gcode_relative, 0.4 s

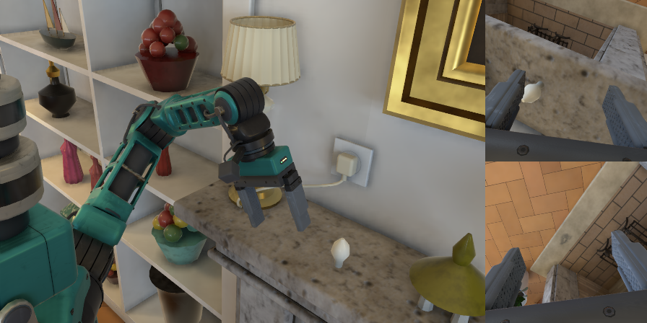R 483 -226 1116, 0 0 -100, 0 100 0, 94. L 385 237 1249, 33 -15 -93, -72 60 -35, 85. Camera 297 -349 1659, 4 89 -46, 100 -3 2

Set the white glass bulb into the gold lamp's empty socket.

T2 G91 G1 X4.9 Y11.5 Z-8.1 A-14.6 B-1.2 C21.9 S75.0
